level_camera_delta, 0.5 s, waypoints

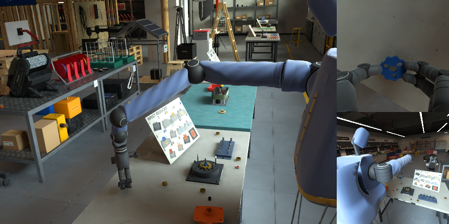R -258 835 1322, 0 100 0, 29 0 -96, 46, tips 0 -36 161, 15 33 160, -15 33 160. Base. Camera 871, -2 33 94, 100 5 0

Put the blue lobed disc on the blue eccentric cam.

R576440525500505500486t500518492i500489497m500487495 B500500500
